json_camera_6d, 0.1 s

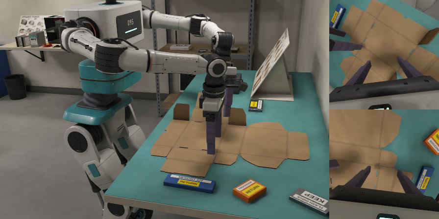R 162 105 1117, 6 91 42, -31 41 -86, 100. L 200 6 1273, -5 99 14, -40 -15 90, 100. Base. Camera 1379, -5 -93 -38
{"right": {"position": [0.162, 0.105, 1.117], "rotation": [0.949, 0.077, -0.307, -0.310, 0.413, -0.856], "gripper": 0.100}, "left": {"position": [0.200, 0.006, 1.273], "rotation": [-0.914, 0.012, -0.405, -0.402, -0.148, 0.903], "gripper": 0.100}, "base": [0.000, 0.000, 0.000]}

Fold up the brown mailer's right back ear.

{"right": {"position": [0.181, 0.123, 1.108], "rotation": [0.949, 0.071, -0.309, -0.310, 0.410, -0.858], "gripper": 0.100}, "left": {"position": [0.178, 0.017, 1.291], "rotation": [-0.666, 0.051, -0.744, -0.744, -0.119, 0.657], "gripper": 0.100}, "base": [0.000, 0.000, 0.000]}
